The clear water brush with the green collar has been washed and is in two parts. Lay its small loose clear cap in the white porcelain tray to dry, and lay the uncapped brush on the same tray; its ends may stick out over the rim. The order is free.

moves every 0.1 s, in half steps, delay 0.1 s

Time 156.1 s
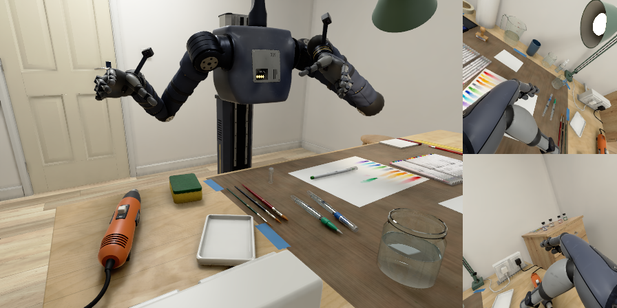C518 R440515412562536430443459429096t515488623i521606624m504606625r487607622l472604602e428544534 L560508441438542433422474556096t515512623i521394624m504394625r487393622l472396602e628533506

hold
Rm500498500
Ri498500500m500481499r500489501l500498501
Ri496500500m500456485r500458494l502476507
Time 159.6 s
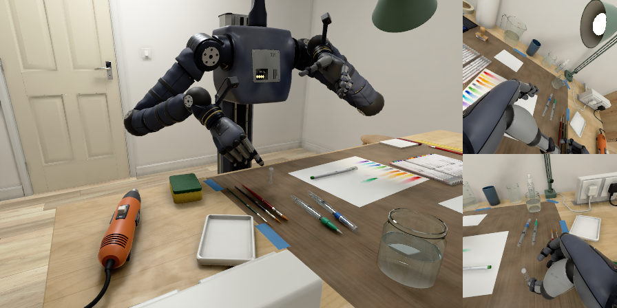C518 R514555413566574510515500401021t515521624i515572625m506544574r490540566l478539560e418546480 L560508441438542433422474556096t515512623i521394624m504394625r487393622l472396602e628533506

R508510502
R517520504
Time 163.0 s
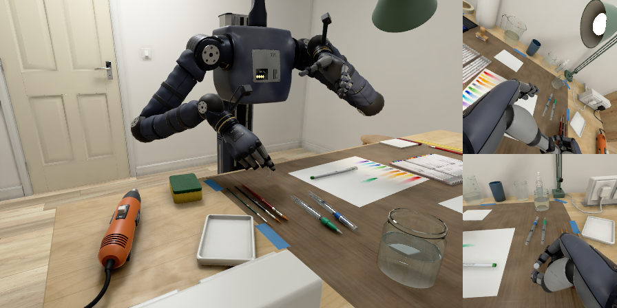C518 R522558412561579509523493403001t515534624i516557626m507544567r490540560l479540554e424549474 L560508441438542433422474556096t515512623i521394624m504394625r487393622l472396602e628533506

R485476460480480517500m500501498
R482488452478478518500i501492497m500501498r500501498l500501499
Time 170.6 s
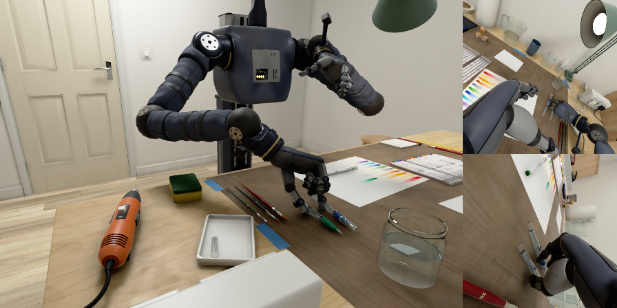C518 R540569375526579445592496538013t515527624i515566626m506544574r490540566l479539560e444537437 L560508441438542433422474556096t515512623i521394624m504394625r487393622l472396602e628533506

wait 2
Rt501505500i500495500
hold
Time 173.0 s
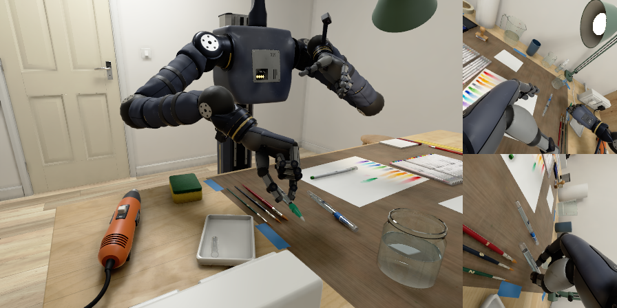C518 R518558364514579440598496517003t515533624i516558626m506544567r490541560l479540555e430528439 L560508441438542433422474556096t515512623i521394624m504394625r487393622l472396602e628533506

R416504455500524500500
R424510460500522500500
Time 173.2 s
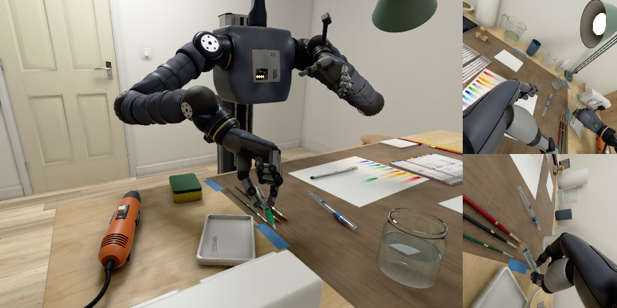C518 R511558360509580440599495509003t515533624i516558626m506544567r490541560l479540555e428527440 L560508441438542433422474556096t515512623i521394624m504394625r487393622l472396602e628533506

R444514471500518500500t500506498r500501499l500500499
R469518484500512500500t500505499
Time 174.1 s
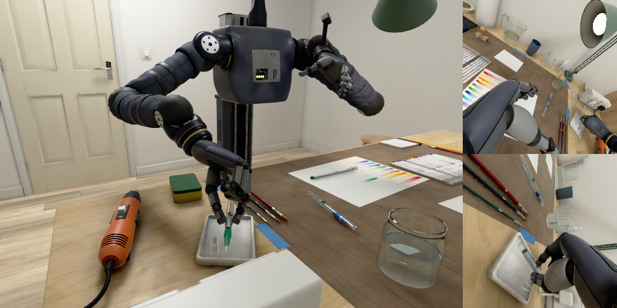C518 R497562353501580440600495496003t515533624i516558626m506544567r490542559l478540554e424525443 L560508441438542433422474556096t515512623i521394624m504394625r487393622l472396602e628533506

R501526502
R500522500
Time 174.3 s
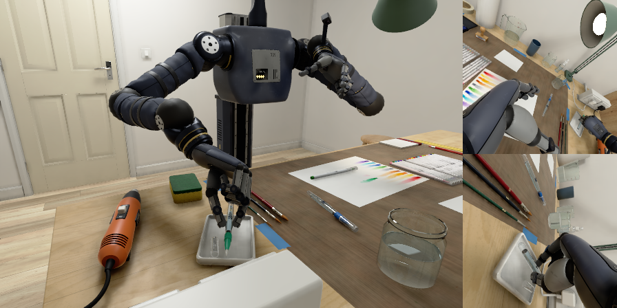C518 R497564354501580440600495496003t515533624i516558626m506544567r490542559l478540554e424526443 L560508441438542433422474556096t515512623i521394624m504394625r487393622l472396602e628533506

R500514500
hold
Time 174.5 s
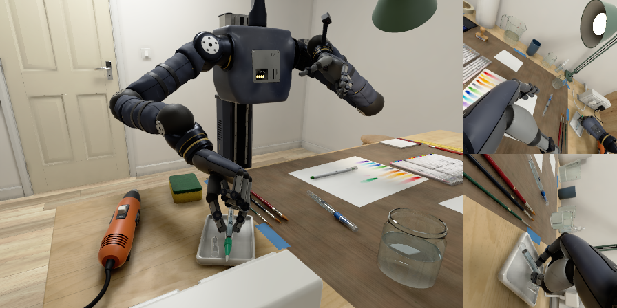C518 R497566353501580439600495496003t515533624i516558626m506544567r490542559l478540554e425527444 L560508441438542433422474556096t515512623i521394624m504394625r487393622l472396602e628533506

hold
Rt500504499i501496499
Rt500501500i500499500
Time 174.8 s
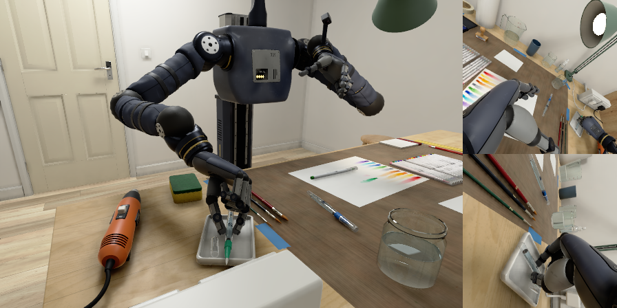C518 R497567353501580439600495496003t514533624i516558626m506544567r490542559l478540554e425528444 L560508441438542433422474556096t515512623i521394624m504394625r487393622l472396602e628533506

Rt500499500i500501500
Rt500498500i499502500
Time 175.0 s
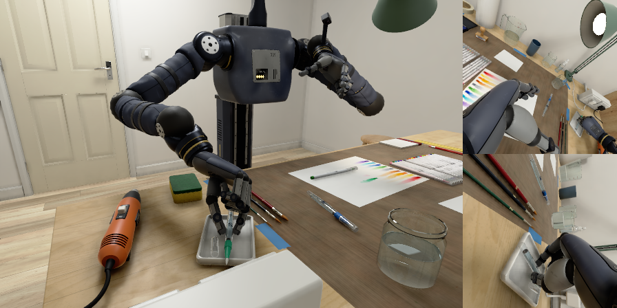C518 R497567353501580439600495496003t514533624i516558626m506544567r490542559l478540554e425528444 L560508441438542433422474556096t515512623i521394624m504394625r487393622l472396602e628533506

Rt500497500i499503500
Rt500496500i499505500
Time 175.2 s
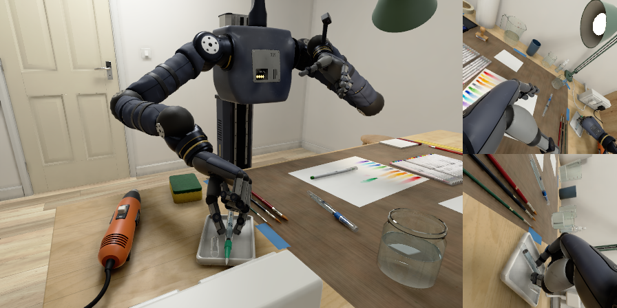C518 R497567354501580439600495496005t514531625i516559626m506544567r490542559l478540554e425528444 L560508441438542433422474556096t515512623i521394624m504394625r487393622l472396602e628533506

Rt501494500i500508500m500500502r500500502l500500502
Rt501497500m500501503r500500503l500499504
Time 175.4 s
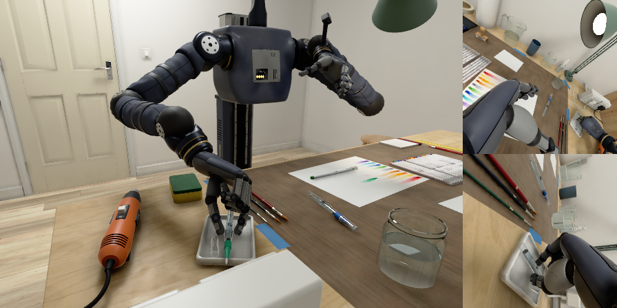C518 R497567353501580440600495496008t514529625i515561626m506544567r490542559l478540554e425528444 L560508441438542433422474556096t515512623i521394624m504394625r487393622l472396602e628533506

Ri500504500m500501504r500500504
Rm500500502r500500502l501499504
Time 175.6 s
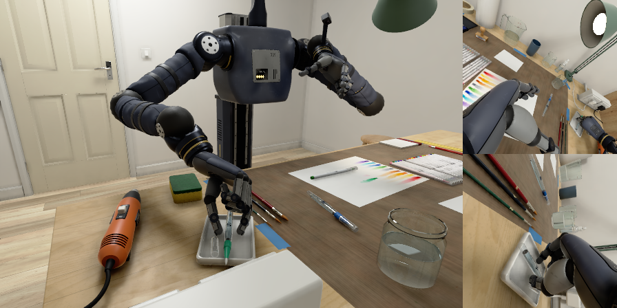C518 R497567353501580440600495496015t515526625i516567626m507545569r490542562l478539556e425528444 L560508441438542433422474556096t515512623i521394624m504394625r487393622l472396602e628533506

R500498500m500500502r500500502l501500502
R501488502m500500502r500500502
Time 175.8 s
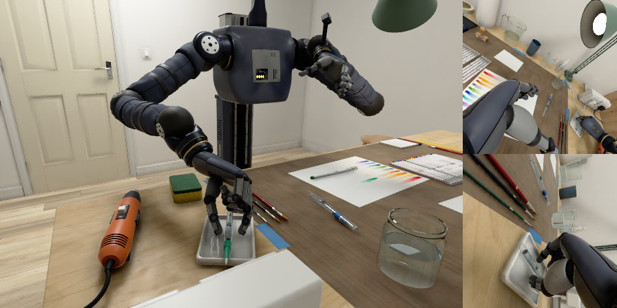C518 R497567353501580440600495496015t515526625i515567626m507545571r490542563l478539558e425528444 L560508441438542433422474556096t515512623i521394624m504394625r487393622l472396602e628533506

R501474502l500500501
R499452503m500500502r500499501
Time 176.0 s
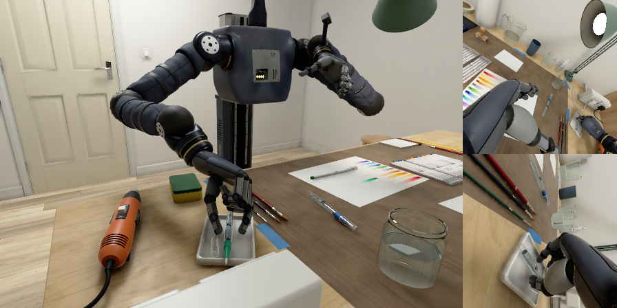C518 R498566354501580440600495496015t515526625i515567626m507545572r490542564l479539559e424527444 L560508441438542433422474556096t515512623i521394624m504394625r487393622l472396602e628533506

R498434508r500499501
R495424526m500499501
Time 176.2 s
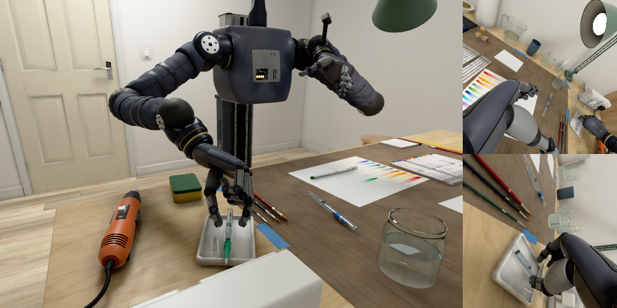C518 R498561354501580439600495496015t515526625i515567626m507545573r490541565l479539560e424525443 L560508441438542433422474556096t515512623i521394624m504394625r487393622l472396602e628533506

R492424545
R490430553m500499501
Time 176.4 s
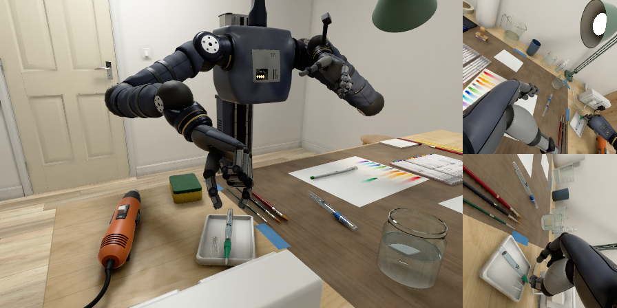C518 R497553356501580439600495496015t515526625i515567626m507544573r490541565l479539560e421521443 L560508441438542433422474556096t515512623i521394624m504394625r487393622l472396602e628533506

R490438553
R495456541
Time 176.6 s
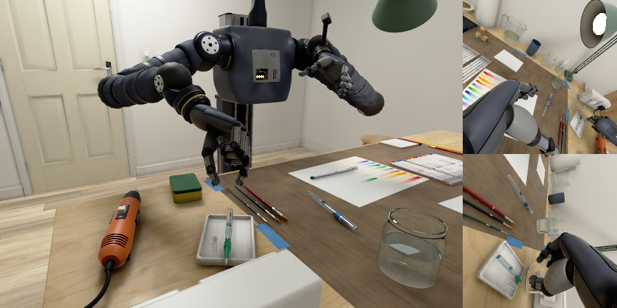C518 R496545362501579439600495496014t515526625i515567626m507544574r490541565l479539560e416516445 L560508441438542433422474556096t515512623i521394624m504394625r487393622l472396602e628533506

R499474524
R499488510
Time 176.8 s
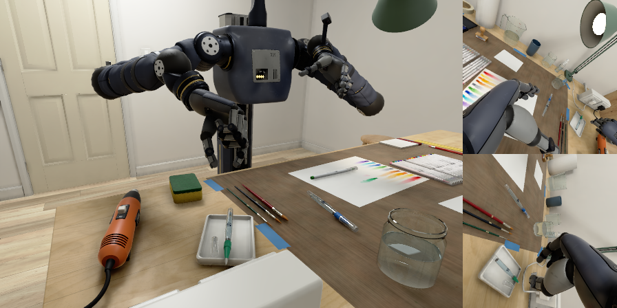C518 R495540367501579439600495496014t515526625i515567626m507543574r490541565l479539560e412510447 L560508441438542433422474556096t515512623i521394624m504394625r487393622l472396602e628533506

hold
hold
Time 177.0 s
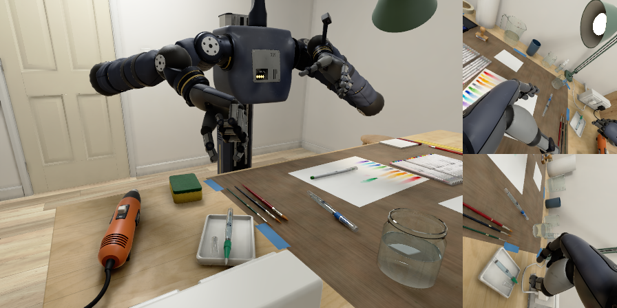C518 R495538368501580439600495496014t515526625i515567626m507543574r490541565l479539560e411509448 L560508441438542433422474556096t515512623i521394624m504394625r487393622l472396602e628533506

R500500500
hold
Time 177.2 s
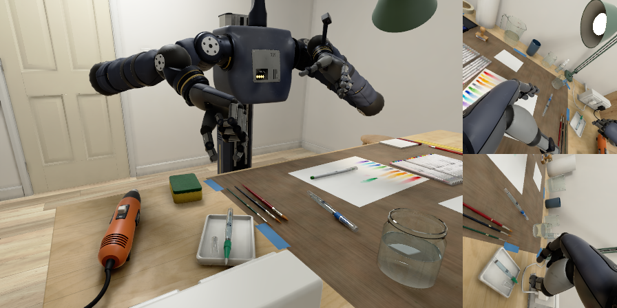C518 R495538368501580440600495496014t515526625i515567626m507543574r490541565l479539560e411509448 L560508441438542433422474556096t515512623i521394624m504394625r487393622l472396602e628533506

hold
hold
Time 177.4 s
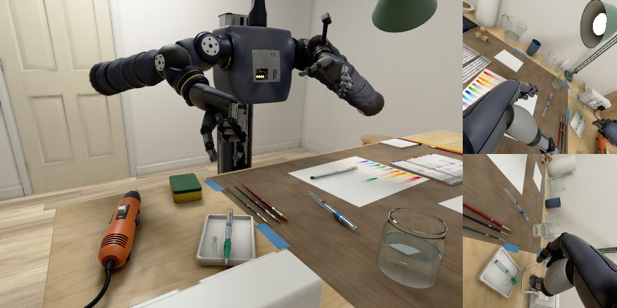C518 R495538368501580440600495496014t515526625i515567626m507543574r490541565l479539560e411509448 L560508441438542433422474556096t515512623i521394624m504394625r487393622l472396602e628533506

hold
hold
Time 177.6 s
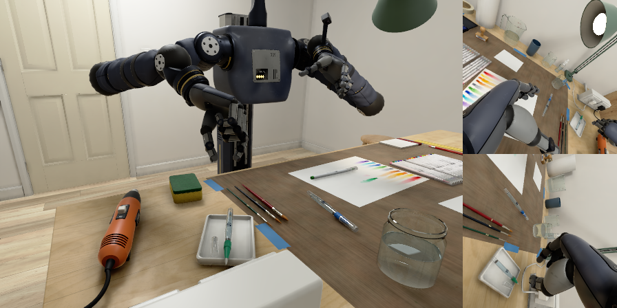C518 R495538368501580440600495496014t515526625i515567626m507543574r490541565l479539560e411509448 L560508441438542433422474556096t515512623i521394624m504394625r487393622l472396602e628533506

hold
hold
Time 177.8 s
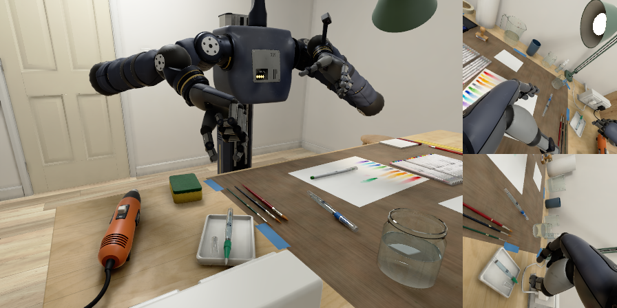C518 R495538368501580440600495496014t515526625i515567626m507543574r490541565l479539560e411509448 L560508441438542433422474556096t515512623i521394624m504394625r487393622l472396602e628533506

done
